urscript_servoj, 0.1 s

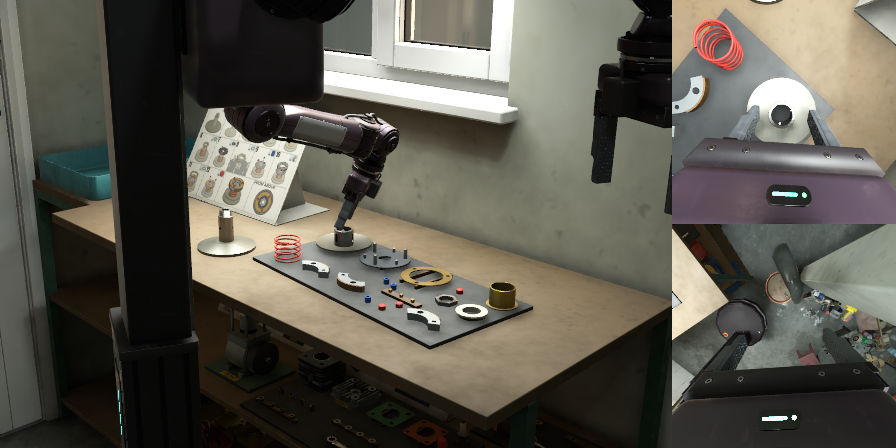R joints 147 4 125 116 31 36 148, 343 -495 1227, 0 0 -100, 0 -100 0, 110. L joints 9 21 14 61 11 -89 116, 386 527 876, -31 21 -93, 56 83 0, 70. Torso joints 940. Base. Camera -236 -1201 1466, 31 90 -31, 94 -33 0
servoj([2.5614, 0.0728, 2.1788, 2.0286, 0.5407, 0.6281, 2.5863]) # right
rq_move(0) # right
servoj([0.1630, 0.3621, 0.2359, 1.0700, 0.1892, -1.5593, 2.0202]) # left
rq_move(94) # left
set_torso([0.940])
set_base([0.000, 0.000, 0.0000])

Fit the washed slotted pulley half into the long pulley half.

servoj([0.1844, 0.3502, 0.2330, 0.9932, 0.1873, -1.4910, 2.0186]) # left
set_base([0.000, 0.000, -0.0003])
